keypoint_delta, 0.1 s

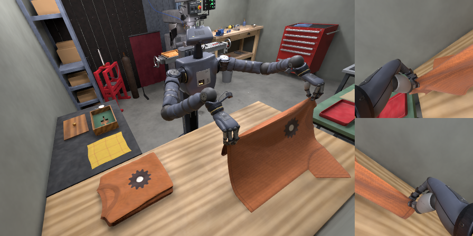R 190 508 495, 12 97 -22, 47 -25 -85, 1, tips 16 35 125, 21 50 126, 9 52 126, -13 48 122, -28 49 110. L 710 508 785, 12 97 -22, -47 25 85, 1, tips 16 -38 126, 21 -53 126, 6 -55 127, -13 -47 121, -28 -49 110. Base. Camera 1576, -6 59 81, 100 10 0

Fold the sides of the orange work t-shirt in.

R500499500502499496498502503t505543476i498476488m496487493r500500501l500500500 L500500500502498497498501504t505454473i497526487m499515492r500500500l500500500 B500500500
